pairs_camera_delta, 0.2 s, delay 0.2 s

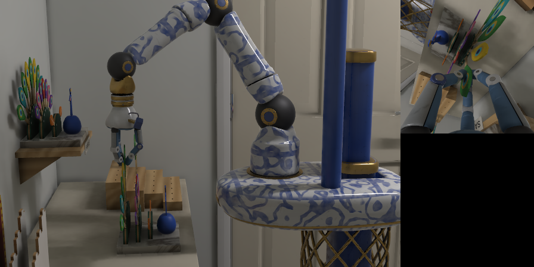R -204 72 1577, 0 98 20, -100 1 -6, 0, tips 0 -8 146, 6 4 146, -4 4 145. Base. Camera 1394, -1 -98 -20

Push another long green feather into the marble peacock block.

position x=+0 y=+17 z=+3 rotation rx=+0.0 ry=-0.1 rz=+0.1 grip=+45 thumb thumb_x=+0 thumb_y=+31 thumb_z=-24 index index_x=-36 index_y=-22 index_z=-38 middle middle_x=+33 middle_y=-21 middle_z=-37 | base forward=+0 left=+0 turn_left=+0.0
